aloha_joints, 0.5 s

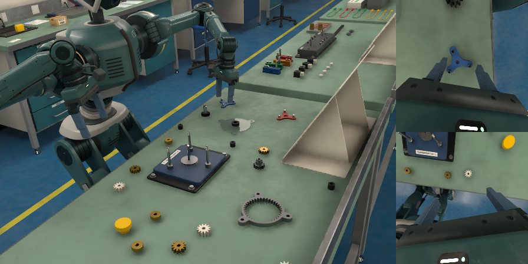R joints 134 96 -102 140 -73 102 28, 275 -328 193, 21 8 -98, 34 -94 0, 110. L joints 110 78 -121 125 -87 76 -72, 337 311 31, -5 -10 -99, -90 45 0, 68. Torso joints 356. Base. Camera 1054 -1020 669, -48 75 -46, 86 51 -6
[1.915, 1.364, -2.107, 2.180, -1.520, 1.331, -1.253, 0.62, 2.344, 1.680, -1.774, 2.452, -1.272, 1.786, 0.481, 1.00, 0.356, 0.000, 0.000, 0.000]

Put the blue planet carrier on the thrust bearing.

[1.873, 1.354, -2.123, 2.169, -1.554, 1.286, -1.253, 0.59, 2.344, 1.680, -1.774, 2.452, -1.272, 1.786, 0.481, 1.00, 0.356, 0.000, 0.000, 0.000]
